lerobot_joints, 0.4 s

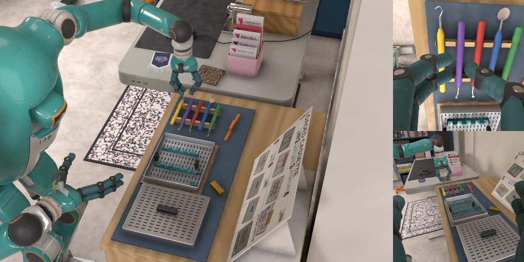R joints 23 46 26 121 124 -73 44, 401 -214 1046, 22 97 -7, 97 -22 -1, 126, tips 0 -75 146, 12 74 147, -12 74 147. L joints 35 75 -7 114 -105 98 37, 430 391 841, 7 0 -100, 100 4 7, 13, tips 0 16 145, 12 -14 147, -12 -14 147. Torso joints 419. Base. Camera 968 -1088 2110, -24 69 -68, 95 32 0
{"right_j1.pos": 23.0, "right_j2.pos": 46.0, "right_j3.pos": 26.0, "right_j4.pos": 120.7, "right_j5.pos": 124.1, "right_j6.pos": -72.6, "right_j7.pos": 44.0, "right_grip.pos": 100, "right_thumb_x.pos": 0.0, "right_thumb_y.pos": -74.9, "right_thumb_z.pos": 145.6, "right_index_x.pos": 11.5, "right_index_y.pos": 73.6, "right_index_z.pos": 146.7, "right_middle_x.pos": -11.5, "right_middle_y.pos": 73.6, "right_middle_z.pos": 146.7, "left_j1.pos": 34.9, "left_j2.pos": 74.9, "left_j3.pos": -6.8, "left_j4.pos": 114.2, "left_j5.pos": -104.5, "left_j6.pos": 98.0, "left_j7.pos": 37.4, "left_grip.pos": 10, "left_thumb_x.pos": 0.0, "left_thumb_y.pos": 15.8, "left_thumb_z.pos": 145.2, "left_index_x.pos": 11.5, "left_index_y.pos": -14.5, "left_index_z.pos": 146.7, "left_middle_x.pos": -11.5, "left_middle_y.pos": -14.4, "left_middle_z.pos": 146.7, "t1.pos": 419.1, "forward.pos": 0.0, "left.pos": 0.0, "turn_left.pos": 0.0}

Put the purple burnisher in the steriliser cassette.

{"right_j1.pos": 22.9, "right_j2.pos": 45.9, "right_j3.pos": 26.0, "right_j4.pos": 120.7, "right_j5.pos": 124.1, "right_j6.pos": -72.6, "right_j7.pos": 43.9, "right_grip.pos": 100, "right_thumb_x.pos": 0.0, "right_thumb_y.pos": -74.9, "right_thumb_z.pos": 145.6, "right_index_x.pos": 11.5, "right_index_y.pos": 73.6, "right_index_z.pos": 146.8, "right_middle_x.pos": -11.5, "right_middle_y.pos": 73.6, "right_middle_z.pos": 146.8, "left_j1.pos": 42.0, "left_j2.pos": 68.8, "left_j3.pos": -17.9, "left_j4.pos": 104.9, "left_j5.pos": -106.7, "left_j6.pos": 99.5, "left_j7.pos": 35.7, "left_grip.pos": 10, "left_thumb_x.pos": 0.0, "left_thumb_y.pos": 16.0, "left_thumb_z.pos": 145.3, "left_index_x.pos": 11.5, "left_index_y.pos": -14.4, "left_index_z.pos": 146.9, "left_middle_x.pos": -11.5, "left_middle_y.pos": -14.4, "left_middle_z.pos": 146.9, "t1.pos": 419.3, "forward.pos": 0.0, "left.pos": -0.3, "turn_left.pos": 0.0}
